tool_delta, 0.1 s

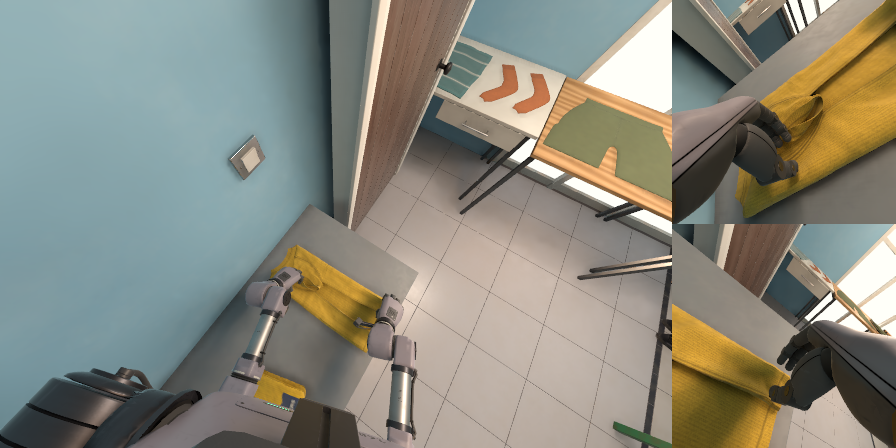R 178 914 17, 3 100 4, 54 -5 84, 32, tips 15 23 124, 23 71 125, 5 70 126, -13 70 122, -33 71 110. L -168 937 98, -3 99 -13, -58 -12 -80, 28, tips 15 -25 124, 22 -68 125, 5 -69 125, -13 -69 122, -33 -70 109. Base. Camera 970, 0 93 36, 100 0 0

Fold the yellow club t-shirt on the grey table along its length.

R500500500500500500499t500500500i500500500m500500500r500500500l500499500 L505511501496500500500t500500500i500500500m500500500r500500500l500500500 B500500500
